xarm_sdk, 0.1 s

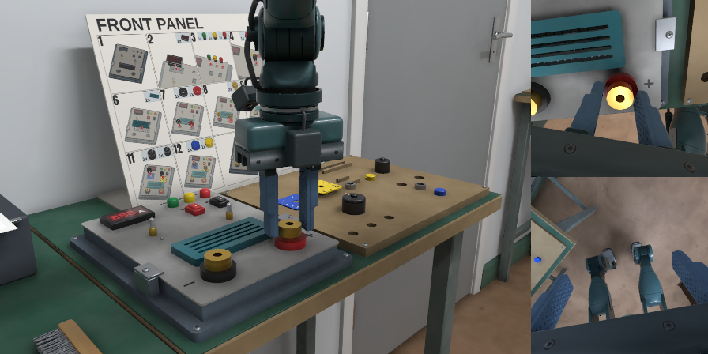R 412 -63 270, 0 0 -100, 0 -100 0, 110. L 188 478 47, 0 0 -100, 25 -97 0, 34. Base. Camera -338 581 269, 94 -14 -30, -15 -99 -1
right.set_servo_cartesian([411.8, -62.7, 270.0, -180.0, 0.0, 0.0])
right.set_gripper_position(850)
left.set_servo_cartesian([188.2, 477.9, 46.6, 179.8, 0.0, 14.5])
left.set_gripper_position(265)
base.move(0.0, 0.0, 0.0)

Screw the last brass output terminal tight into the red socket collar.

left.set_servo_cartesian([188.1, 477.7, 46.6, 179.8, 0.0, 38.0])
base.move(-0.1, -0.1, 0.0)
